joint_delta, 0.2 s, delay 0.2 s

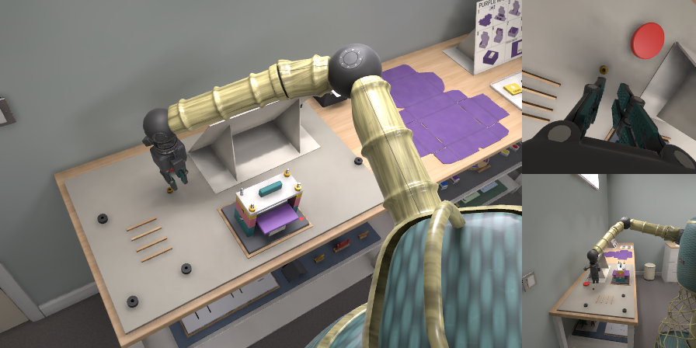R joints 108 27 53 90 -75 -68 55, 814 -135 96, -1 -11 -99, -1 -99 11, 23. Torso joints 728. Base. Camera 130 248 1097, 43 -46 -78, -65 -76 10

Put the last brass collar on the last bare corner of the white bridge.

R467467495445501511522500 B500500500
